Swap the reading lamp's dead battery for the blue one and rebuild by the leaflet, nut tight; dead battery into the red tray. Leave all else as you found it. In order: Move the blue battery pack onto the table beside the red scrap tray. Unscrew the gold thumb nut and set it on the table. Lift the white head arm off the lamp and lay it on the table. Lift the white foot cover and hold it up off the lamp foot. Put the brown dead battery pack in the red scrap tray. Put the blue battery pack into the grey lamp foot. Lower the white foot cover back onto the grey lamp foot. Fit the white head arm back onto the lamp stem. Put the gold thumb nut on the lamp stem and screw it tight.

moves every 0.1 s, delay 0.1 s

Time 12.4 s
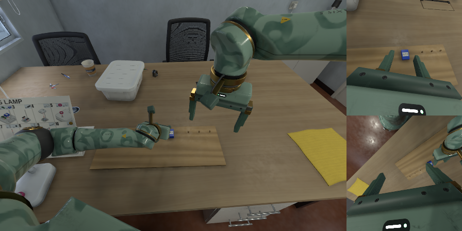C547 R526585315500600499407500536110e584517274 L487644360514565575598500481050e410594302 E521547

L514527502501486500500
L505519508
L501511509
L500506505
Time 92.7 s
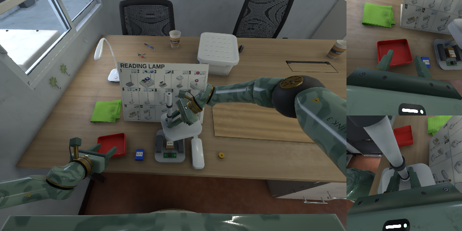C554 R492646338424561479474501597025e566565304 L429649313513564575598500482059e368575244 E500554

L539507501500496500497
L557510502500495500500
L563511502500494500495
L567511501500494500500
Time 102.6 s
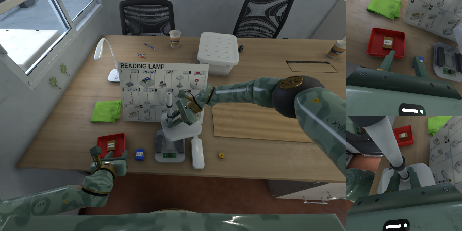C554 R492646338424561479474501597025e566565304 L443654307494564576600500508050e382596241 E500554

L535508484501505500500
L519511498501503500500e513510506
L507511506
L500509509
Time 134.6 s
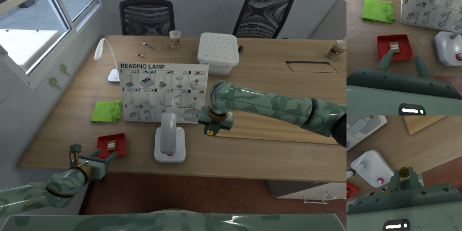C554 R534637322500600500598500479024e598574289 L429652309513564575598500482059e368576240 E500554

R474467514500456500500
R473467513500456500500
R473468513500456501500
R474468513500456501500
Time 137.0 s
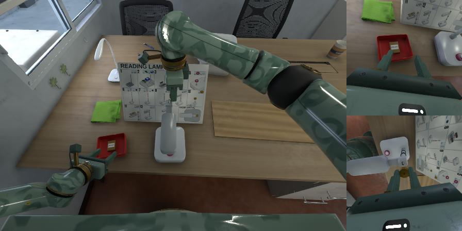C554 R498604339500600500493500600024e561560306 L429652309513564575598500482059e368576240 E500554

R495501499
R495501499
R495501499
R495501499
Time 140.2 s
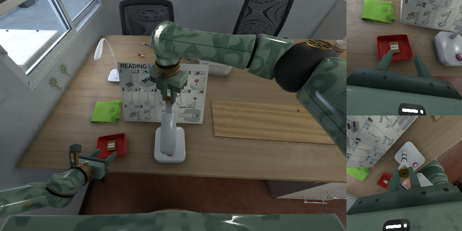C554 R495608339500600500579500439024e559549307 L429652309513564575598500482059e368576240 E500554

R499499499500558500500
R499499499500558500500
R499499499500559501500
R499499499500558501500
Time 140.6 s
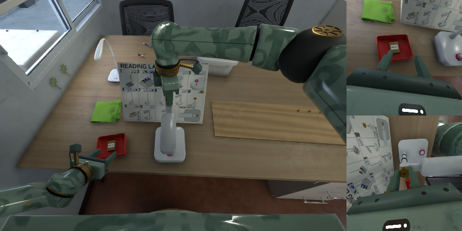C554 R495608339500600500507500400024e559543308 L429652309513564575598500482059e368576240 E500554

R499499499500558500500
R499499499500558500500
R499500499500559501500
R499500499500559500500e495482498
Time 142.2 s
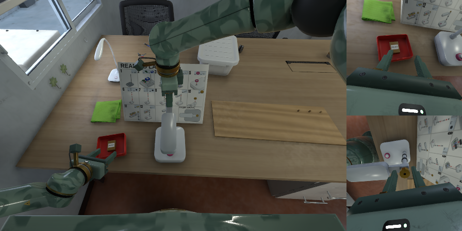C554 R495608338500600500492501600038e549520304 L429652309513564575598500482059e369576240 E500554

R501499500500496500500
R500499500500478500500
R500500500500458500500
R500500500501447500500
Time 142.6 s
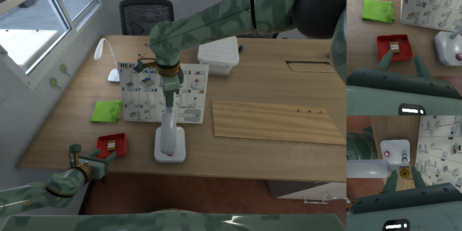C554 R495608339500600499473501596038e550521305 L429652309513564575598500482059e369576240 E500554

R501500500500445500500
R500499499500445500500
R500499500500446500500
R500500500500445500500e506513502
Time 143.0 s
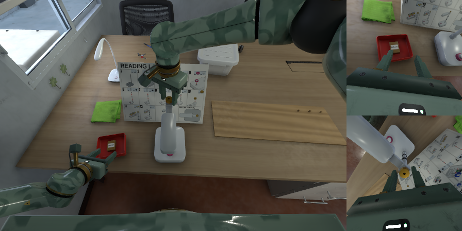C554 R495608338500600500413500549038e555528307 L429652309513564575598500482059e368576240 E500554

R501500500500445500500
R500500499500445500500
R500500499500446500500
R500500500500446500500
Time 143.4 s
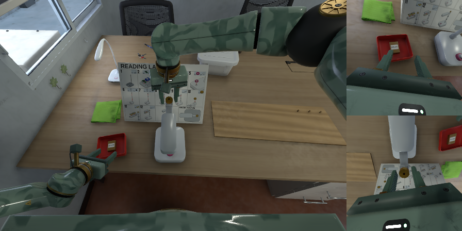C554 R495609339500600500404500473038e557534308 L429652309513564575598500482059e369577241 E500554

R500500500500445500500
R500500499501445500500
R500499499501445500500
R500499500500446500500
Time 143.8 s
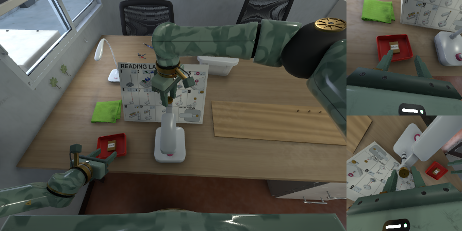C554 R495609339500600500451500413038e559541308 L429652309513564575598500482059e369577240 E500554

R500500500500446499500
R500500500500445499500
R500500499500445500500
R500500500500445500500
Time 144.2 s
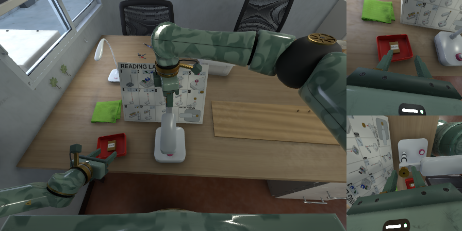C554 R495609339500600499527499404038e559547308 L429652309513564575598500482059e369577240 E500554

R501500500501445500500
R500500499501446500500
R500499499500446500500
R500500499500445500500
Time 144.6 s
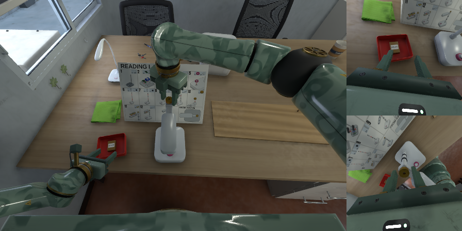C554 R495609339500600500587500450038e560552307 L429652309513564575598500482059e369577240 E500554

R500500500500449500500
R500500500500467500500
R500499500500487500500
hold
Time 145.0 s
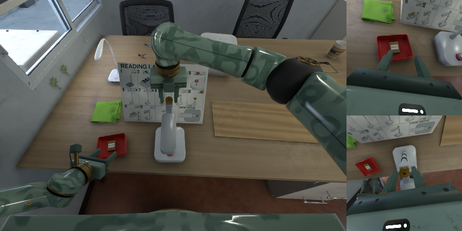C554 R495609339500600499600500507038e559556306 L429652309513564575598500482059e369577240 E500554

R500500499500500500462
R500500499
hold
hold
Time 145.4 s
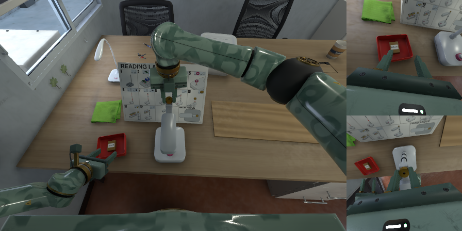C554 R495609339500600499600500508024e559557306 L429652309513564575598500482059e368577240 E500554

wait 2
R499499500500522500500
R499499500500544500500
R499500500501554500500
R500500500500555500500
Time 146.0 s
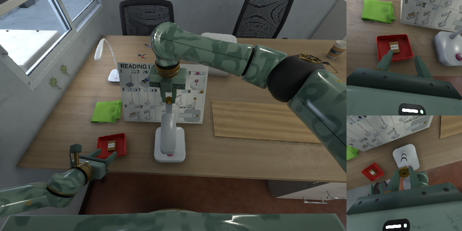C554 R495609339500600499598500478024e559555307 L429652309513564575598500482059e368577241 E500554

R500500500500555500500
R500500500500555500500e501484502
R500500500500555500500
R500500500500555500500
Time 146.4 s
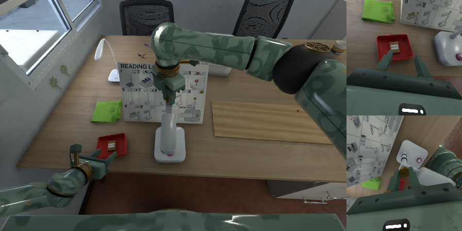C554 R495609339500600500554499416024e559549308 L429652309513564575598500482059e369577241 E500554

R500500500500555500500
R500500500500555500500
R500500500500555500500
R500500500500555500500
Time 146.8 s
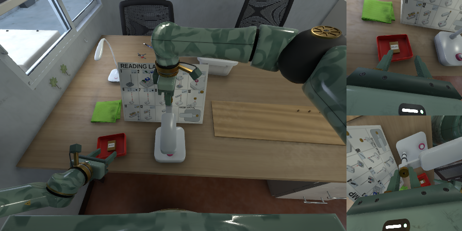C554 R495609339500600500478500402024e559543308 L429652309513564575598500482059e368576240 E500554

R500500499500554500500
R500500499500554500500
R500500499500555500500
R500500499500555500500
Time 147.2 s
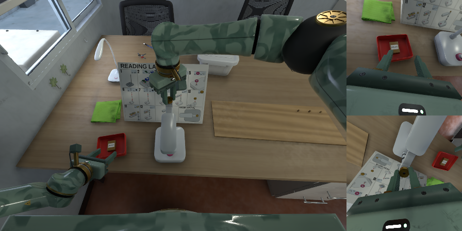C554 R495609339500600500416500446024e558538308 L429652309513564575598500482059e368576240 E500554

R500500499500555500500e494482498
R500500499500554500500
R500500499500555500500
R500500499500555500500
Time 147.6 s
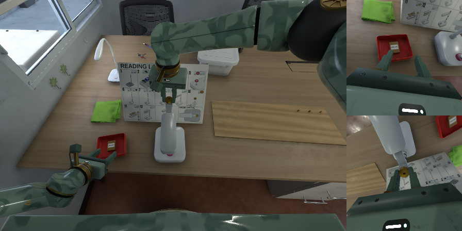C554 R495609339500600500402500522024e556531307 L429652309513564575598500482059e368576240 E500554

R500500499500555500500
R500500499500554500500
R500500499500554500500
R499500499500551500514
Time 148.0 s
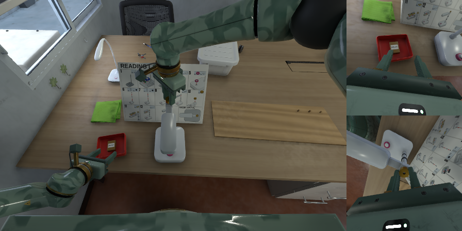C554 R495609339500600500447500585024e553525306 L429652309513564575598500482059e368576240 E500554

R499500499500533500500
R500500499500513500500
R501499500
R501499500501496500500e500497499
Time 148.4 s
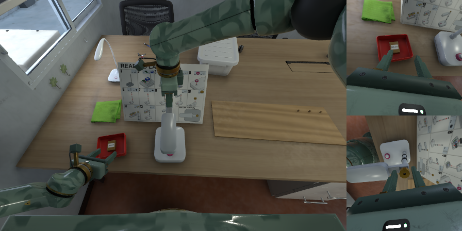C554 R495609339500600499493501600038e550521305 L429652309513564575598500482059e369576240 E500554

R500499500500478500500e502503501
R499499500500458500500
R500500500500447500500
R501500500500445500500
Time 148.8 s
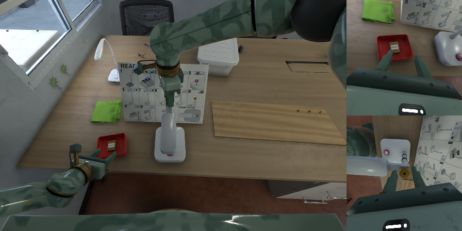C554 R495609339500600500464500593038e551523305 L429652309513564575598500482059e369577241 E500554

R501500500500445500500
R500499500500446500500
R500500499500446500500
R500500500500445500500
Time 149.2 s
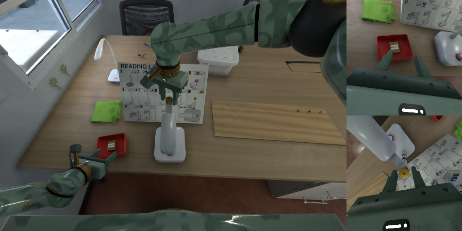C554 R495609339500600499409500541038e555530307 L429652309513564575598500482059e369577240 E500554

R500500500500445500500e505512501
R500500500501445500500
R500500499501445500500
R500499499500446500500
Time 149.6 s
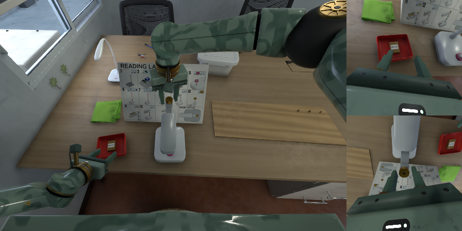C554 R495609339500600500407500464038e558536308 L429652309513565575598500482059e368576240 E500554

R500500499500446499500
R500500500500446500500
R500500500500445500500
R501500500500445500500
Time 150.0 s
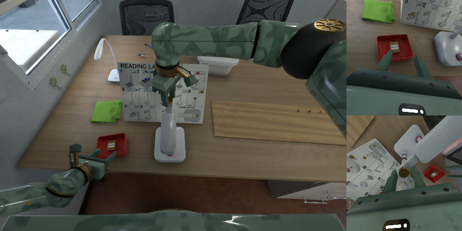C554 R495609339500600500459500409038e559542308 L429652309513564575598500482059e368576240 E500554

R501500499501445500500
R500499499501446500500
R500499500500446500500
R500500500500445499500
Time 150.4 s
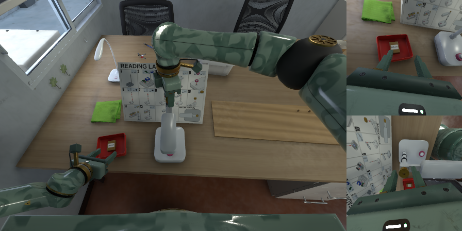C554 R495609339500600500536500407038e560548308 L429652309513564575598500482059e368576240 E500554

R500500500500445500500
R500500499501445500500
R500500499501445500500
R500500500500445500500
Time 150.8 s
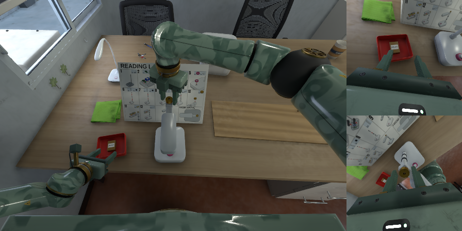C554 R495609339500600500591500459038e560553307 L429652309513564575598500482059e368576240 E500554

R500500500500446500500
R500500499500446500500
R500499499500445500500
R500499500500449500500
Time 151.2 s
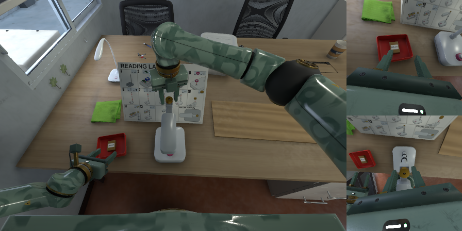C554 R495609339500600500593500536038e559558306 L429652309513564575598500482059e368576240 E500554

R500500500501467500500
R500500499500487500500
R500500499500498500500
R500499500500500500462
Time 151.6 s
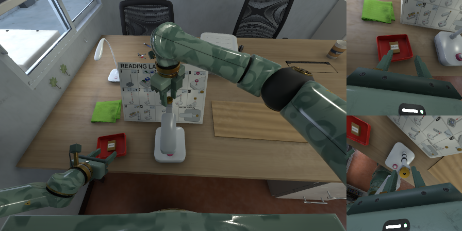C554 R495609339500600500565500576038e558561305 L429652309513564575598500482059e368576240 E500554

hold
hold
hold
hold
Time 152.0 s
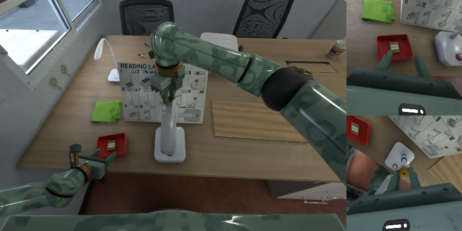C554 R495609339500600500565500576024e558561305 L429652309513564575598500482059e368576240 E500554

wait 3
R500499499
hold
hold
R500499499500522500500
R500499499500544500500
R500499499500554500500
R500499499500555500500
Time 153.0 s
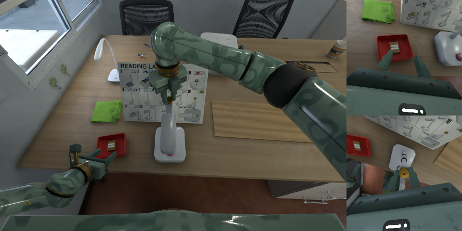C554 R495609339500600500589500545024e558559306 L429652309513564575598500482059e368576240 E500554

R500499499500555500500
R500499499500555500500
R500499499500555500500
R500499499500555500500
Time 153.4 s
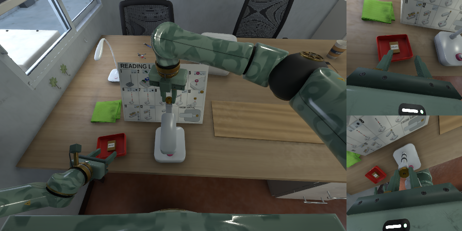C554 R495609339500600500595500468024e559554307 L429652309513564575598500482059e368576240 E500554

R500499499500554500500
R500499499500554500500
R500499499500555500500
R500499499500555500500
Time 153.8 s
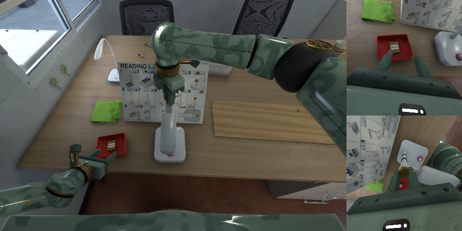C554 R495609339500600500545500411024e560549307 L429652309513564575598500482059e368576240 E500554

R500499499500555500500
R500499499500555500500
R500499499500555500500
R500499499500554500500e497482500
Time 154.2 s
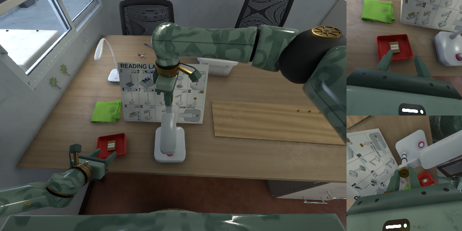C554 R495609339500600500468500405024e559544308 L429652309513564575598500482059e368576240 E500554

R500499499500554500500
R500499499500555500500
R500499499500555500500
R500499499500555500500
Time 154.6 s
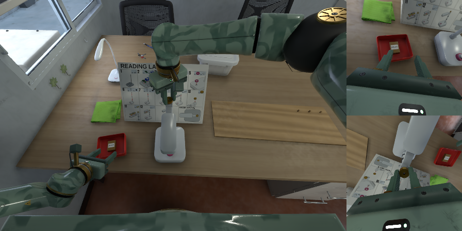C554 R495609339500600500411500455024e558537308 L429652309513564575598500482059e369577240 E500554

R500499499500555500500
R500499499500555500500
R500499499500554500500
R500499499500554500500
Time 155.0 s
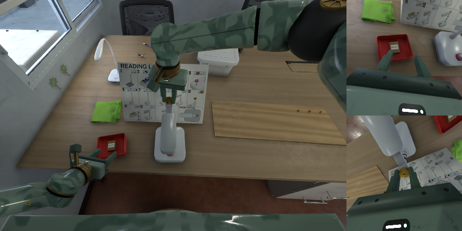C554 R495609339500600500405500532024e556531307 L429652309513564575598500482059e369577240 E500554

R500499499500555500500e491483497
R500499499500555500500
R500499499500555500500
R500499499500551500514
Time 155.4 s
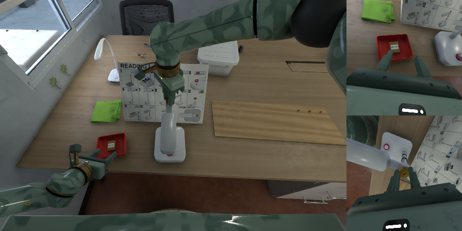C554 R495609339500600500455500589024e553525306 L429652309513564575598500482059e368576240 E500554

R500499499500533500500
hold
hold
R500499500500496500500
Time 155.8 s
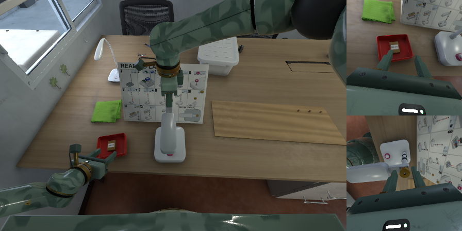C554 R495609339500600499493501600038e550521305 L429652309513564575598500482059e368576240 E500554

R500499499500478500500
R500500499500458500500e506509503
R501500500500447500500
R501499501501445500500
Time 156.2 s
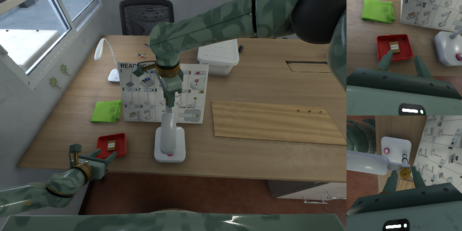C554 R495609338500600499455501589038e551523305 L429652309513564575598500482059e368576240 E500554

R500500500500446500500
R500500499500446500500
R500500500500445500500
R500500500500445500500
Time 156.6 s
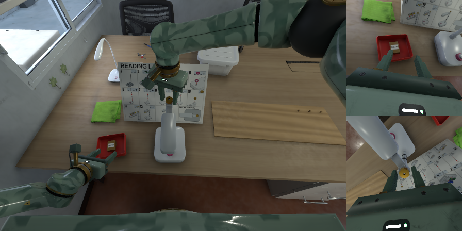C554 R495609338500600500405500531038e555530307 L429652309513564575598500482059e368576240 E500554

R500500500500446500500
R500500499500446500500
R501500499500445500500
R501500499500445500500e504510500
